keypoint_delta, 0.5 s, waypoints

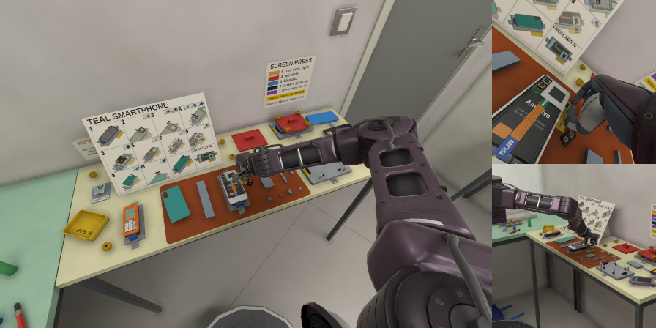R -18 562 451, -11 99 7, -38 -11 92, 3, tips 15 26 90, 15 47 92, 5 38 53, -9 36 47, -18 35 43. Base. Head -20 49. Camera 582, 0 75 66, 100 0 0

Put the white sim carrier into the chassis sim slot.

R497499497498500505501501497t500505498i501495497m500500500r500499500l500500500 B500500500
